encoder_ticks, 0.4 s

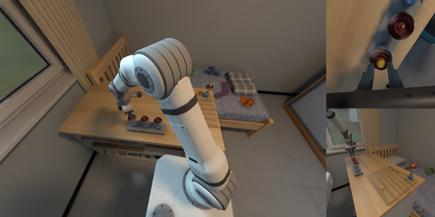R joints -56 32 102 0 46 110, 363 443 170, 0 0 -100, -81 -59 0, 26. Torso joints 533. Base. Camera -3 163 757, 60 11 -79, 17 -98 0
1414,2411,3207,2044,2575,3299,26,533,0,0,2048

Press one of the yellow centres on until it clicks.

1414,2424,3211,2044,2558,3299,26,533,0,0,2048
